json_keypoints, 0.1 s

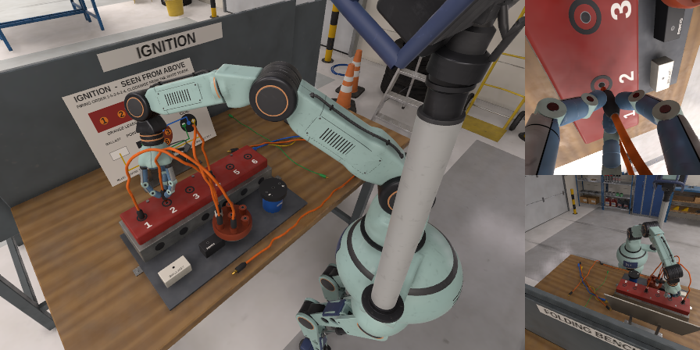R 526 305 997, -24 24 -94, -60 72 34, 12, tips 0 -16 147, 10 6 146, -13 6 146. Base. Camera -45 595 1621, 43 -58 -69, -80 -60 1
{"arm": {"points": [555.5, 276.4, 1110.3, 535.7, 293.3, 992.1, 516.6, 316.2, 1002.8], "thumb": [0.0, -15.7, 146.5], "index": [10.1, 6.0, 145.9], "middle": [-12.9, 5.7, 146.0]}, "base": [0.0, 0.0, 0.000]}

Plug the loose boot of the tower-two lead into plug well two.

{"arm": {"points": [552.6, 278.6, 1106.2, 531.0, 297.3, 989.2, 518.8, 312.1, 995.5], "thumb": [0.0, -0.7, 139.0], "index": [-8.5, -3.3, 134.1], "middle": [5.5, -5.8, 134.0]}, "base": [0.0, 0.1, 0.000]}
